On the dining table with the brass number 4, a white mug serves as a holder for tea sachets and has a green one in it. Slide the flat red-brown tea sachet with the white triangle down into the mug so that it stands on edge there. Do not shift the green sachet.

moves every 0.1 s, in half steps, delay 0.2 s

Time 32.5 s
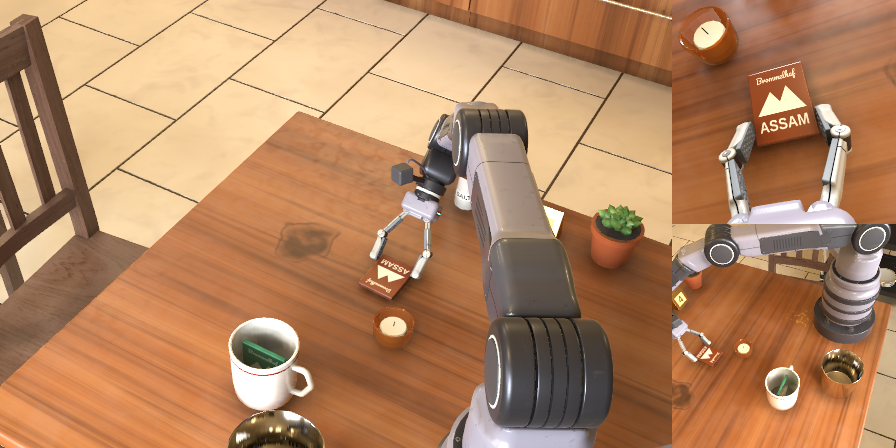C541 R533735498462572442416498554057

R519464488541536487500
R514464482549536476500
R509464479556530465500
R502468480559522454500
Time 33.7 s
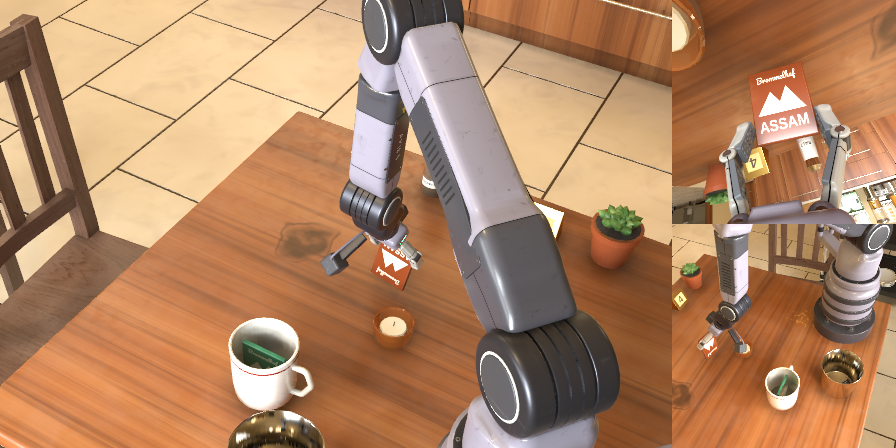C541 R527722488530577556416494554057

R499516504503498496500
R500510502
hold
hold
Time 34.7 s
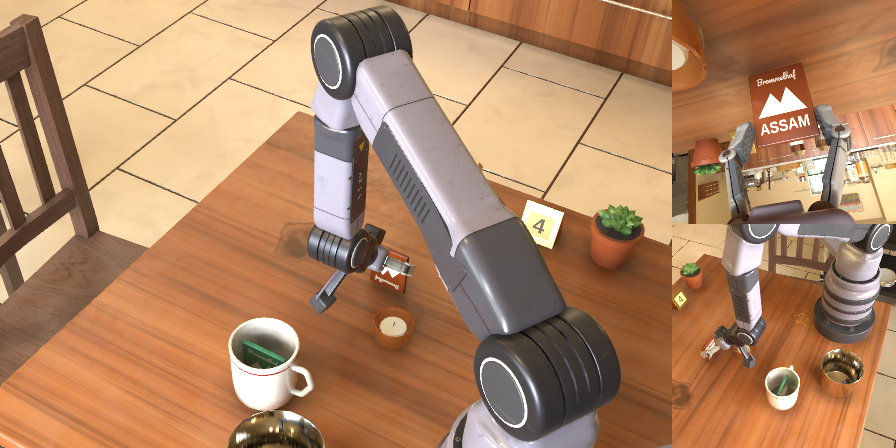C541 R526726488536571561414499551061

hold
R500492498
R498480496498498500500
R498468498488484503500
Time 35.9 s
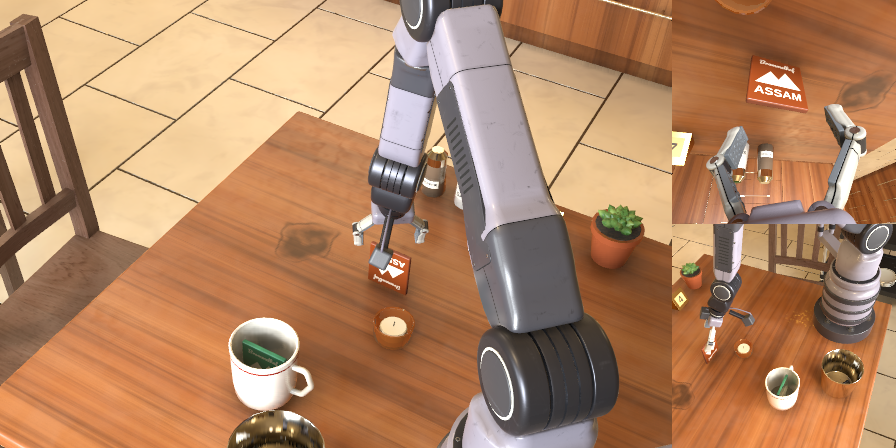C541 R527715489497594534402504480072

R498500502487468496500
R500500502487466494500
R500504502483452490500
R499508504476432485500
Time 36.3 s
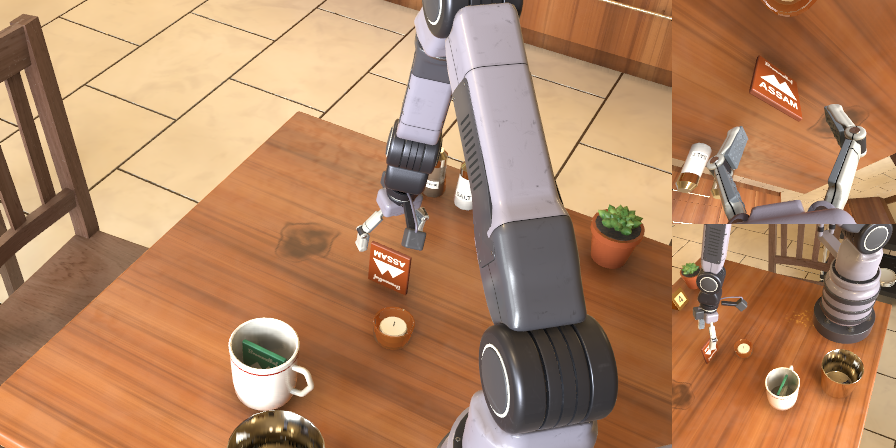C541 R527715489492597523410503457072

R499510504476430485500
R498510502480444486500
R498508500487466490500
R498506500493484495500
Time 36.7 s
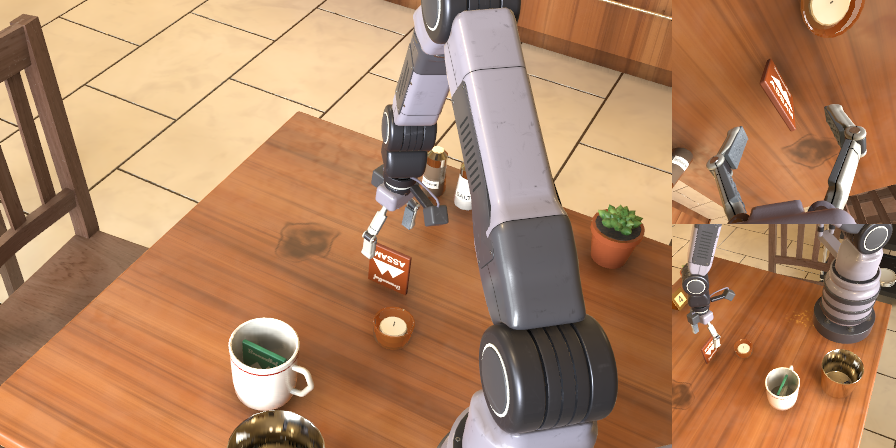C541 R527716490497600504440501420072

R500504500
R500502500
hold
hold
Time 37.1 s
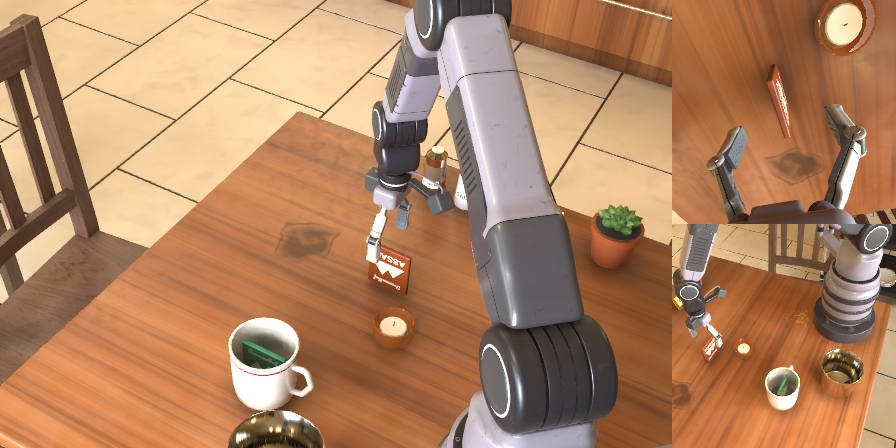C541 R527717490500600499449500414072

R502504500500500500460
R504506501502500500460
R506510501502500500460
R504512501500502500460
R502510500500502500465
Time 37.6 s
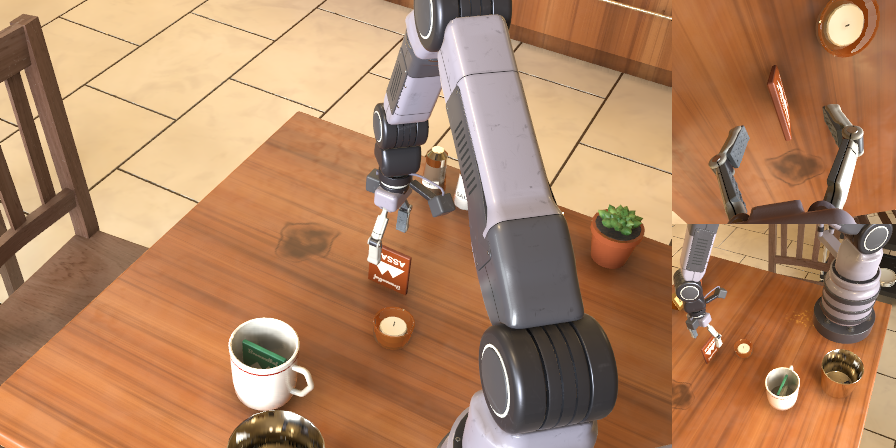C541 R527718490500600500449500414063

R502504500
R502502500
hold
hold
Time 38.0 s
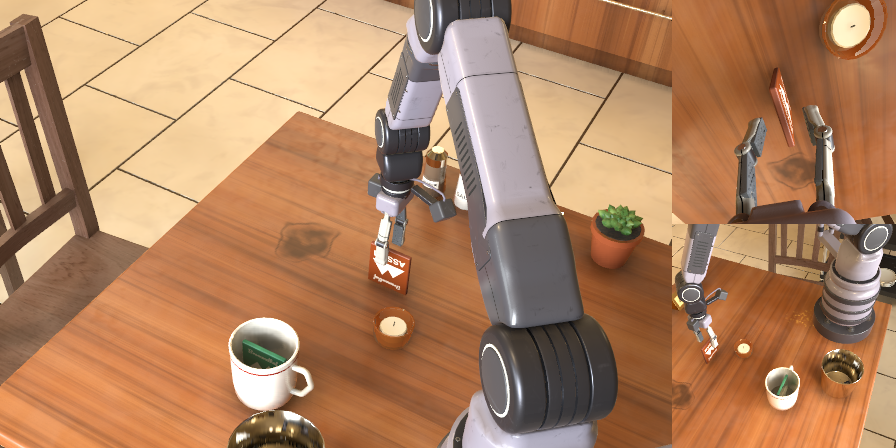C541 R528720490500600500449500414028

hold
R498500500500500500483
hold
R500500500
hold
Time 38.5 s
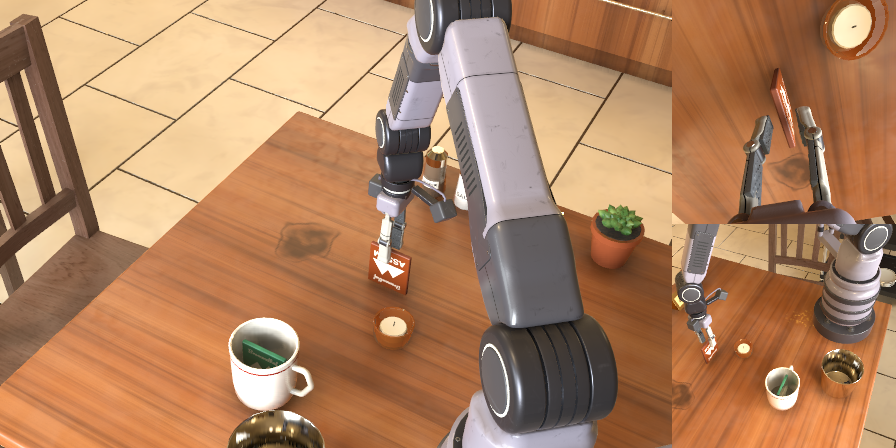C541 R528720490500600500449500414020

hold
hold
R500490500
R500476498502500500500
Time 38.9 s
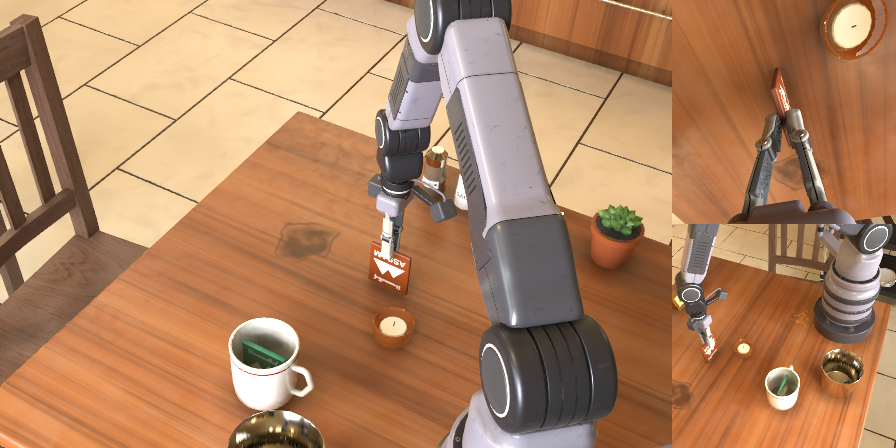C541 R528720490500600500449500414006

R492450487506502501500
R482422472508504503500
R468408454506510503500
R452412435502514502500
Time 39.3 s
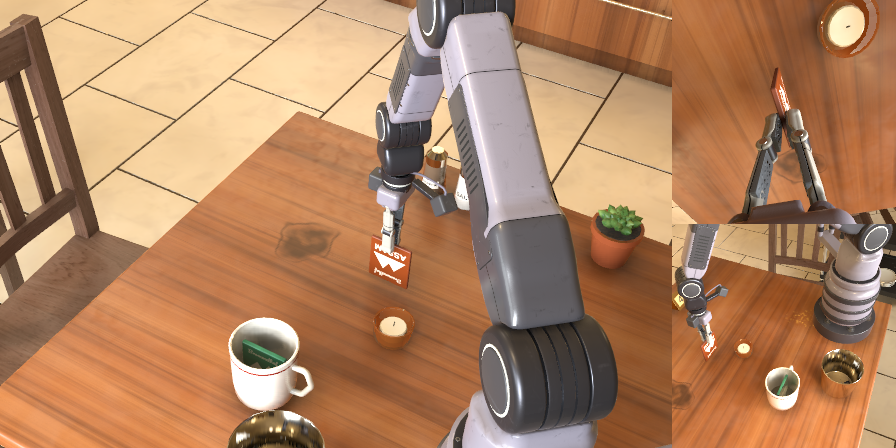C541 R527713488500600503448503415005

R438430423500514502500
R429448414498512502500
R424464409496508500500
R420476407494502501500
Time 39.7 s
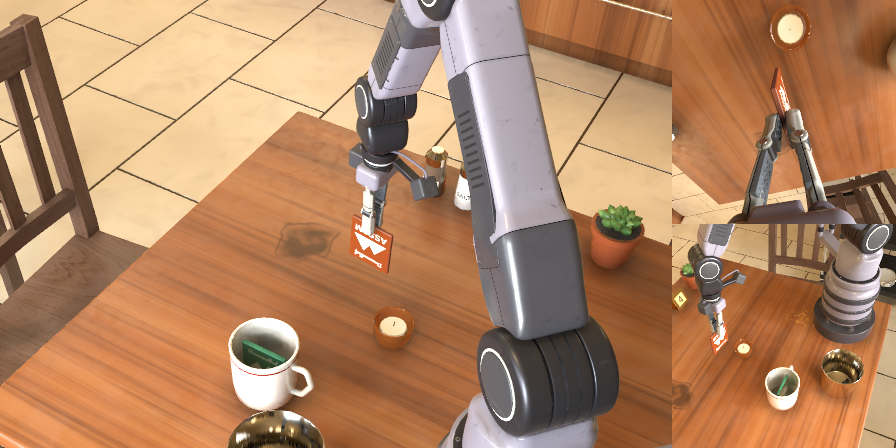C541 R516696475498600506440504420005

R420488405494494499500
R418496405494488499500
R427502416496482499500
R446506436496482499500
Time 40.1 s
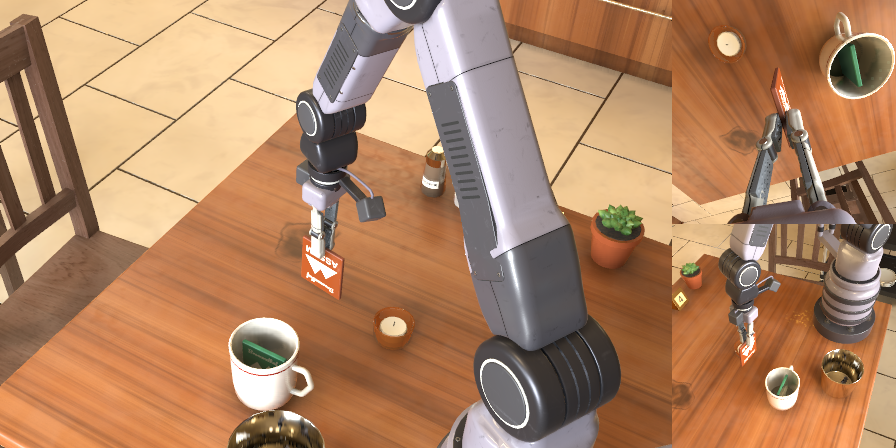C541 R499692455499600502441501420005

R465506460498486498500
R481504480498492500500
R493502493500496500500
R498500498
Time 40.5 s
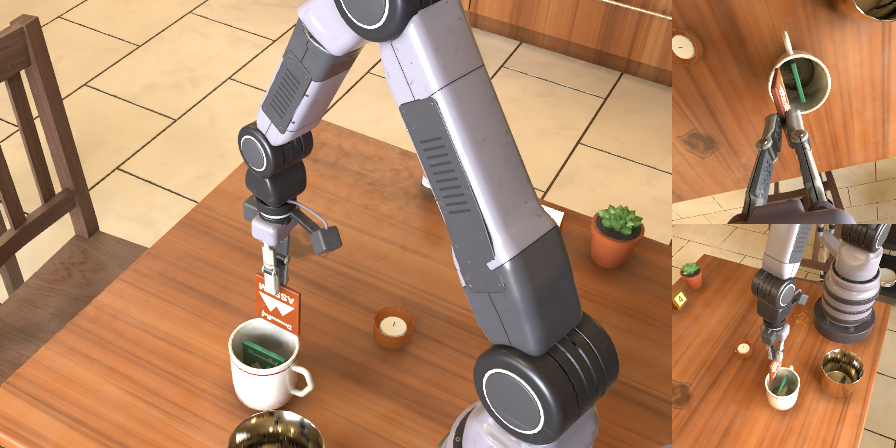C541 R489693443500600500450500414005

hold
hold
hold
R498506502498500500500
R497516504
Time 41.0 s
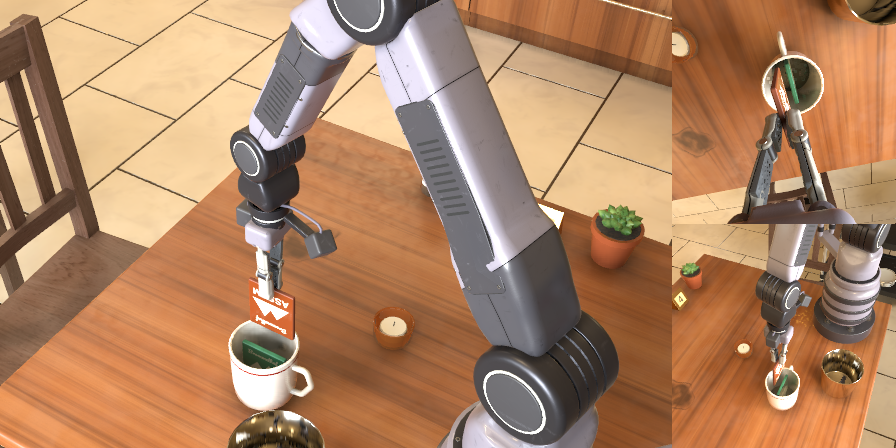C541 R488693443500600500451500413005

R495528505498498500500
R497538504
R498546502
R500552500
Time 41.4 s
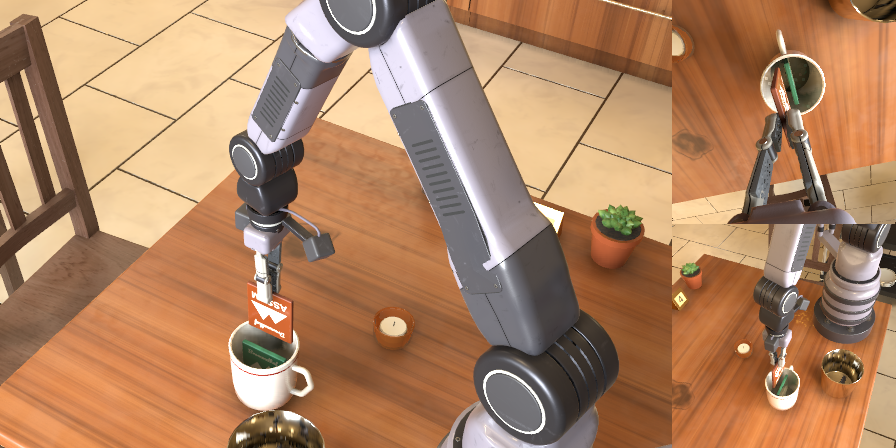C541 R487697443500600499451499413005

R500554498
R500554498
R500546500
R500536500
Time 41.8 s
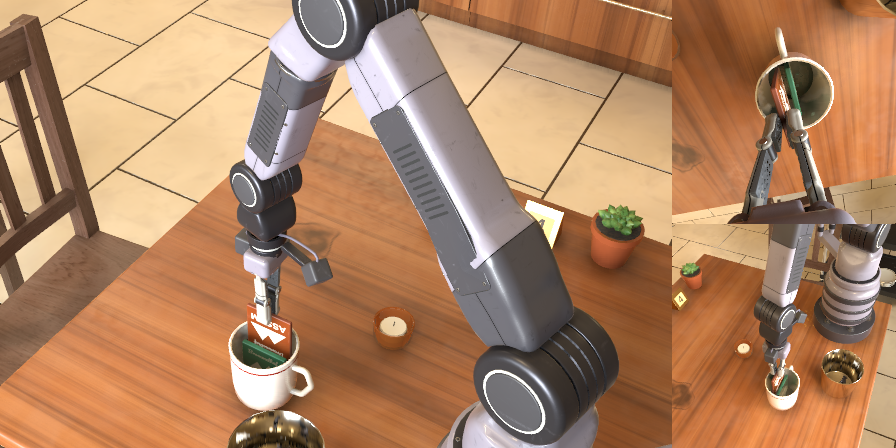C541 R487706444500600499451499413005

R500524500
R500516500
R500508500
R500504500
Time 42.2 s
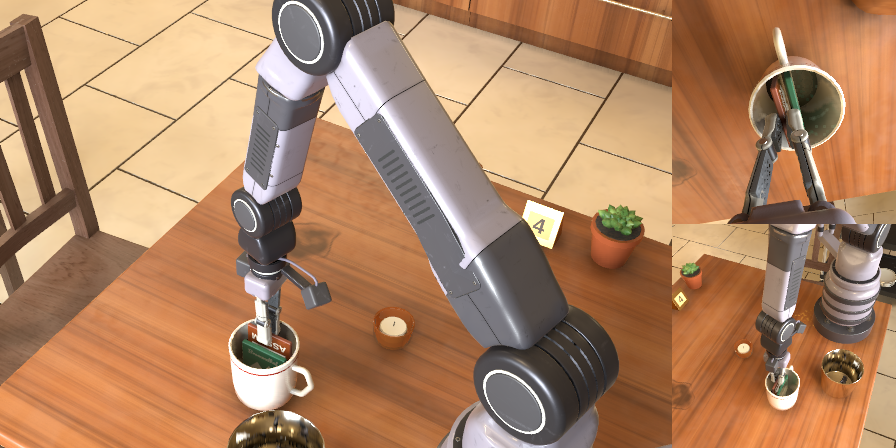C541 R487715443500600499451499413005

hold
hold
hold
R500502500500500500520
hold
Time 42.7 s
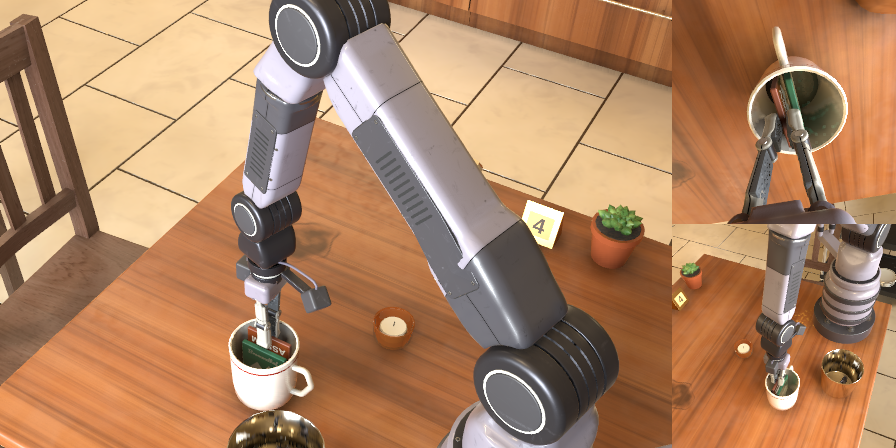C541 R487715443500600499452499413006

hold
hold
hold
hold
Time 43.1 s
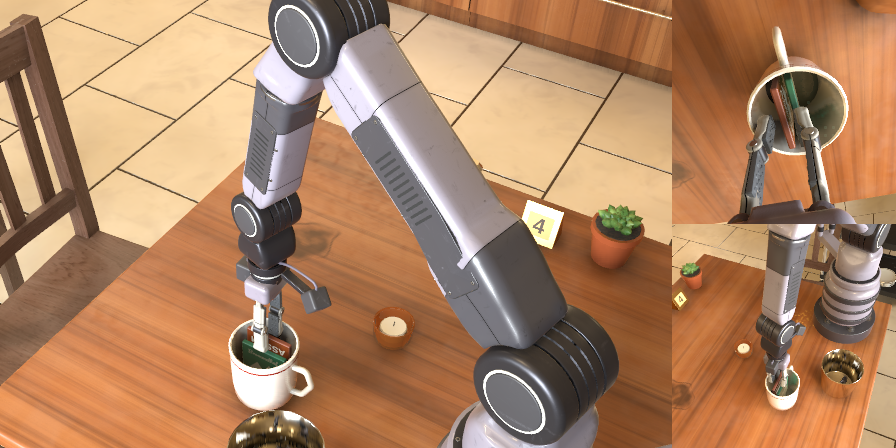C541 R487716443500600499452499413026

R500498500
R500488500
R500474500
R500452500
R500430500
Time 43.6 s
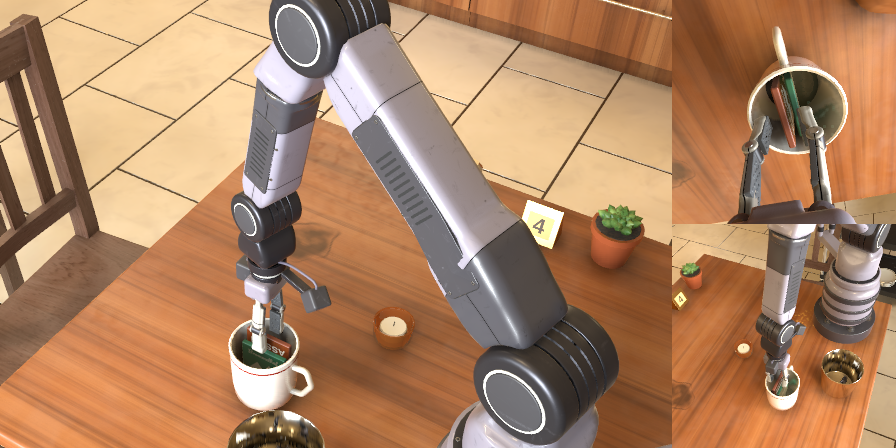C541 R487714443500600499451499413026

R500418500
R498418498
R498436500
R500460500
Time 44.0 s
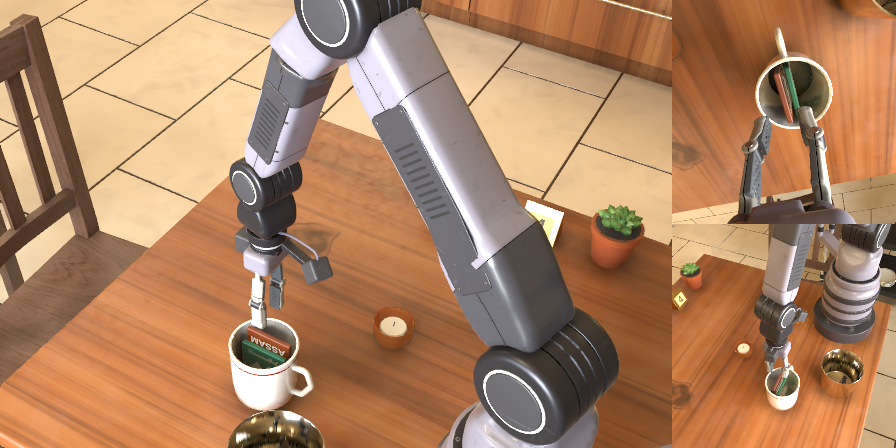C541 R487700443500600499452499413026

R500482500
R500494500
hold
R500500500
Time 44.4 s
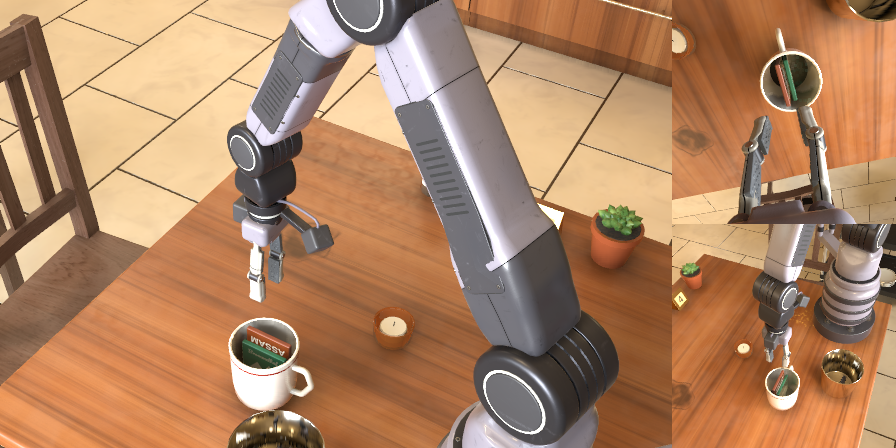C541 R487692443500600499451499413026

hold
hold
hold
hold
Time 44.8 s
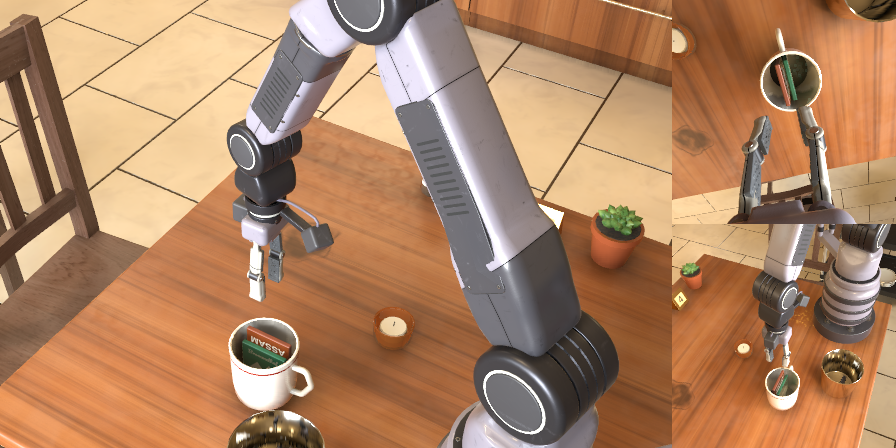C541 R487692443500600499451499413026

hold
hold
hold
hold
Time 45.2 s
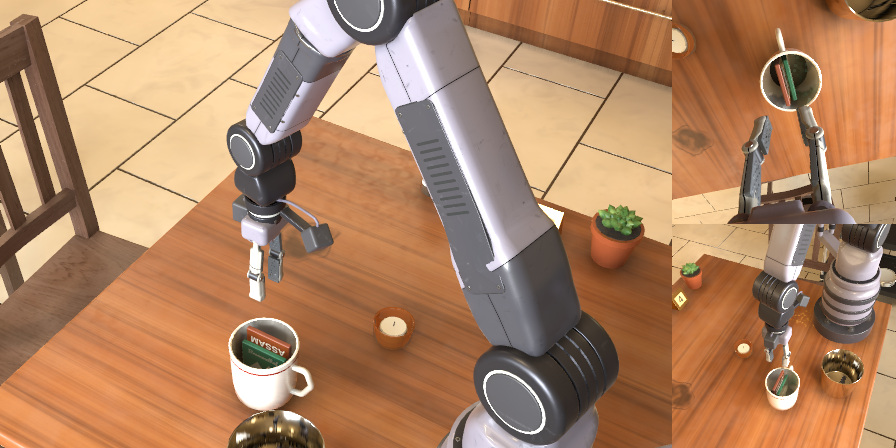C541 R487692443500600499451499413026

done
